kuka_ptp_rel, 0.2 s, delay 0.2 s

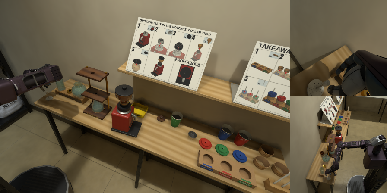R joints 79 14 -109 90 38 -65 93, 535 38 103, 0 0 -100, 100 6 0, 16, tips 13 19 104, 13 59 106, 5 36 63, -8 34 56, -18 33 50. Torso joints 740. Base. Camera -268 -785 867, 77 6 -64, 16 -98 10

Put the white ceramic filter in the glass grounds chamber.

PTP_REL {A1 -1.33, A2 -0.49, A3 -0.19, A4 -1.58, A5 -1.06, A6 0.87, A7 0.08}
GRIP(16.5)
